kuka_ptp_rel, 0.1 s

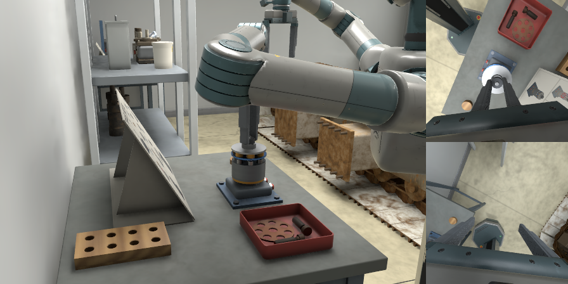R joints 145 69 -110 106 -62 114 -100, 442 -459 332, 0 0 -100, -64 -77 0, 128. L joints 102 33 -82 124 107 -96 -111, 459 111 166, 0 0 -100, 40 92 0, 30. Torso joints 640. Base. Camera 291 1117 470, 24 -92 -30, -97 -25 -1

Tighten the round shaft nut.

L: PTP_REL {A1 0.56, A2 -0.06, A3 0.40, A4 -0.29, A5 0.77, A6 -0.37, A7 -0.06}
L: GRIP(45.2)
